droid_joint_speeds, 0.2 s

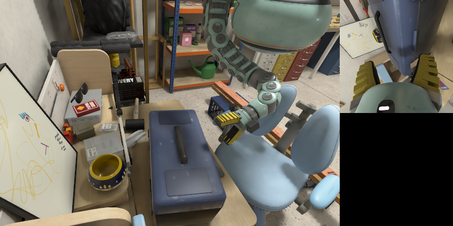R joints -116 13 -20 11 -92 -31 10, 48 400 220, 57 67 -47, -41 -27 -87, 76. Torso joints 530. Camera 41 879 649, 31 -71 -63, -90 -44 6

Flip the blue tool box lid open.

[-0.02, 0.00, 0.02, 0.00, 0.03, 0.00, 0.01, 0.14, -0.090]
